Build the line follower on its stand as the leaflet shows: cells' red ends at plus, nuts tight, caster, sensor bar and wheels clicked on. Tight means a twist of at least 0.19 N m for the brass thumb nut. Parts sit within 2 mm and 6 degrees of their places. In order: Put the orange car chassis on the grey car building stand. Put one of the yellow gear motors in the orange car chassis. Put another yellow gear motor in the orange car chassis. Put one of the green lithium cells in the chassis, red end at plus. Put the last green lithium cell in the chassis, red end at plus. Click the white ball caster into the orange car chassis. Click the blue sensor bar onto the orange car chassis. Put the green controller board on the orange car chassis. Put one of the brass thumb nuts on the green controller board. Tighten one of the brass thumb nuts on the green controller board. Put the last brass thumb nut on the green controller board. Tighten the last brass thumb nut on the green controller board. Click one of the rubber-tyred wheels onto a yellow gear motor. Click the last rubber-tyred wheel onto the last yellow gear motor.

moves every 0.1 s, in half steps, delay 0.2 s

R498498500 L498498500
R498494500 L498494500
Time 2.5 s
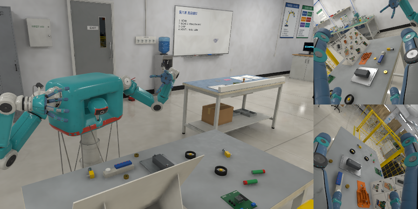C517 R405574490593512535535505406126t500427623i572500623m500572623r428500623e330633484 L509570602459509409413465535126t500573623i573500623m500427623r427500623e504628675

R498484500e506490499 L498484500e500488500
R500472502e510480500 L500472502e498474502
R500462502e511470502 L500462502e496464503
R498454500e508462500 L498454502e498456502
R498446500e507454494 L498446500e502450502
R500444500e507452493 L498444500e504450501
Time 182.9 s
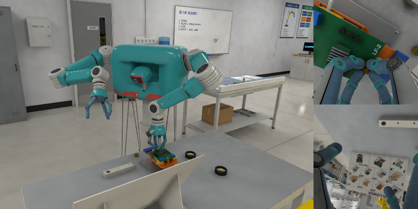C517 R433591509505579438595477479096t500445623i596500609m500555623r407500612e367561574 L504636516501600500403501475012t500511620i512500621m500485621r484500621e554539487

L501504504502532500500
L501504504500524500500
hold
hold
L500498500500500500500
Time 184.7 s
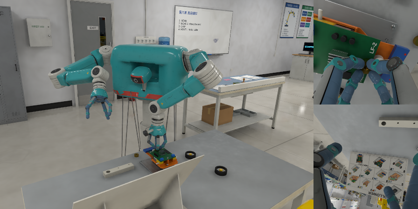C517 R433591509505579438595477479096t500445623i596500609m500555623r407500612e367561574 L504636516500600500400500492013t500512620i512500621m500485621r484500622e553537487

Lt500509502i509500502m500491502r489500502
Lt500502501m500497501r495500501
Lt500499500r499500500
L501490504500502500500m500501500r502500500
L501482506t500498500i499500500
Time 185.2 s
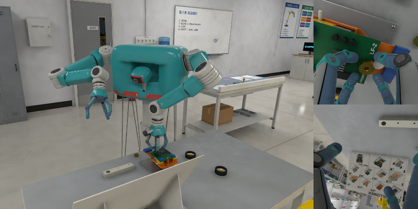C517 R433591509505579438595477479096t500445623i596500609m500555623r407500612e367561574 L504636516500600500400500492037t500525624i525500623m500475623r473500623e553537487

L501480504500476500500t500497499i497500499m500503499r503500499
L500488502500436500500t500493497i491500497m500509497r508500497
L502496502500410500500t500497499i497500499m500503499r504500499
L502498502500402500500t500494498i493500497m500507497r508500497
L500498502498426500500t500503501i503500501m500497501r497500501
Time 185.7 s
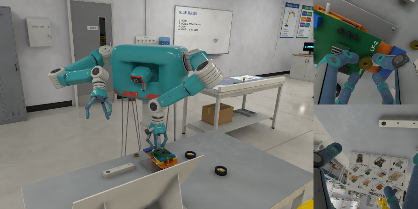C517 R433591509505579438595477479096t500445623i596500609m500555623r407500612e367561574 L504633516500600501411501455026t500520622i520500621m500480622r479500622e556539487

L500496502498466498500t500498499i497500499m500504499r503500499
Lt500503501i504500502m500497502r497500502
Lt500502501
Li503500502
L500500502m500498501
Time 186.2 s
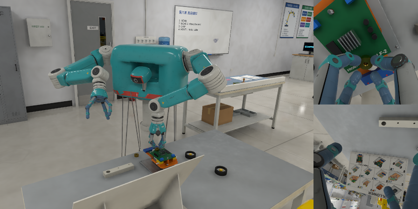C517 R433591509505579438595477479096t500445623i596500609m500555623r407500612e367561574 L504633516501600500431501428025t500520622i520500622m500481622r480500622e558542488

L500504502
L500506502
L500510500
L500508500
L500504502
